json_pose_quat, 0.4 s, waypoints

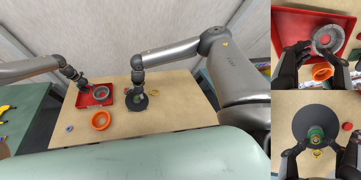R 463 -67 148, 1 -1 -100, 87 50 1, 37, tips 0 -28 145, 23 100 132, 0 27 147, -23 101 131. L 595 309 108, 0 -22 -98, 0 -98 22, 27, tips 0 23 145, 23 -21 147, 0 -21 147, -23 -21 146. Base. Head -7 56. Camera 127 -8 739, 55 -7 -83, -13 -99 0
{"right": {"position": [0.463, -0.067, 0.148], "rotation": [0.006, 0.499, 0.866, 0.000], "gripper": 0.037, "thumb": [0.000, -0.028, 0.145], "index": [0.023, 0.100, 0.132], "middle": [0.000, 0.027, 0.147], "ring": [-0.023, 0.101, 0.131]}, "left": {"position": [0.595, 0.309, 0.108], "rotation": [0.110, 0.994, -0.001, -0.002], "gripper": 0.027, "thumb": [0.000, 0.023, 0.145], "index": [0.023, -0.021, 0.147], "middle": [0.000, -0.021, 0.147], "ring": [-0.023, -0.021, 0.146]}, "base": [0.000, 0.000, 0.000], "head": [-0.130, 0.979]}

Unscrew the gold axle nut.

{"right": {"position": [0.462, -0.065, 0.148], "gripper": 0.006, "thumb": [0.000, -0.017, 0.145], "index": [0.023, 0.103, 0.128], "middle": [0.000, 0.018, 0.147], "ring": [-0.023, 0.103, 0.128]}, "left": {"position": [0.595, 0.310, 0.108], "rotation": [0.105, 0.994, -0.003, -0.001], "gripper": 0.028, "thumb": [0.000, 0.023, 0.144], "middle": [0.000, -0.022, 0.147]}, "base": [0.001, -0.001, 0.000], "head": [-0.132, 0.977]}
